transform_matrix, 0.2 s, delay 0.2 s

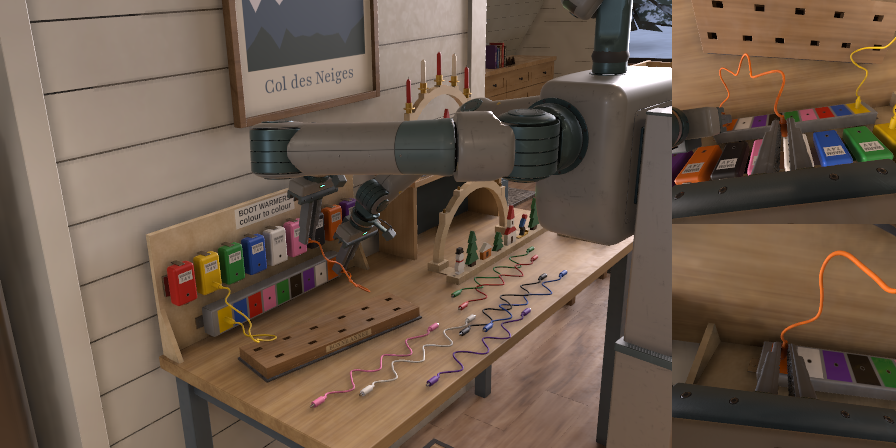R 738 78 60, 49 5 -87, -9 100 0, 11. L 663 247 214, 26 2 -97, -10 99 0, 11. Base. Camera -570 1235 784, 71 -63 -32, -67 -74 -5
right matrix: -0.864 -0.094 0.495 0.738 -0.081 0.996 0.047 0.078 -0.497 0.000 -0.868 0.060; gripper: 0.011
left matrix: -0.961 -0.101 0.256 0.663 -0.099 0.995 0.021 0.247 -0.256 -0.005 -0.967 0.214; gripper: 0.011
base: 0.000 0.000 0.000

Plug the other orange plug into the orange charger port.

right matrix: -0.860 -0.095 0.502 0.756 -0.081 0.995 0.050 0.079 -0.505 0.002 -0.863 0.062; gripper: 0.000
left matrix: -0.962 -0.101 0.253 0.663 -0.097 0.995 0.028 0.246 -0.254 0.002 -0.967 0.215; gripper: 0.000
